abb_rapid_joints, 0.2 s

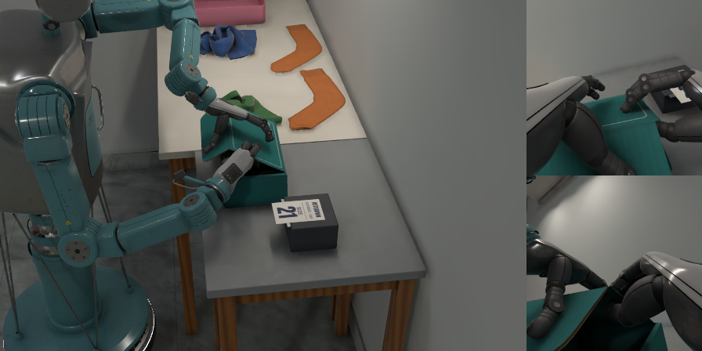R joints 14 13 8 108 101 -48 -25, 521 -153 154, 28 93 -23, 74 -6 67, 2, tips 10 38 123, 20 52 122, 4 57 122. L joints 107 3 -102 100 46 -71 131, 514 -130 138, 11 -47 -88, -98 -20 -1, 96, tips 14 36 106, 21 -130 107, 1 -127 110. Torso joints 235. Base. Camera 387 -1530 1119, 10 79 -60, 99 -13 0
T_ROB_R: MoveAbsJ [13.5,12.8,7.5,108.2,100.6,-48.1,-25.3], vmax, fine, tool0;
T_ROB_R: g_MoveTo 2.1;
T_ROB_R: Set_thumb [9.8,37.7,122.9];
T_ROB_R: Set_index [20.4,52.1,122.0];
T_ROB_R: Set_middle [3.7,57.5,122.2];
T_ROB_L: MoveAbsJ [107.1,2.8,-102.0,100.2,46.4,-70.9,131.0], vmax, fine, tool0;
T_ROB_L: g_MoveTo 96.0;
T_ROB_L: Set_thumb [13.5,36.4,105.9];
T_ROB_L: Set_index [21.4,-129.7,107.2];
T_ROB_L: Set_middle [1.3,-126.7,110.3];
Set_torso [235.1];
Set_base [0.0,0.0,0.0];

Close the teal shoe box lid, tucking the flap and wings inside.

T_ROB_R: MoveAbsJ [13.5,13.0,7.5,108.3,100.4,-48.0,-24.7], vmax, fine, tool0;
T_ROB_R: g_MoveTo 0.0;
T_ROB_R: Set_thumb [20.7,63.5,111.9];
T_ROB_R: Set_index [20.9,47.2,120.6];
T_ROB_R: Set_middle [5.2,47.2,117.3];
T_ROB_L: MoveAbsJ [106.8,3.3,-103.8,103.6,37.9,-72.5,135.5], vmax, fine, tool0;
T_ROB_L: Set_thumb [10.9,35.5,106.2];
T_ROB_L: Set_index [21.4,-129.9,107.1];
T_ROB_L: Set_middle [3.5,-129.1,109.1];
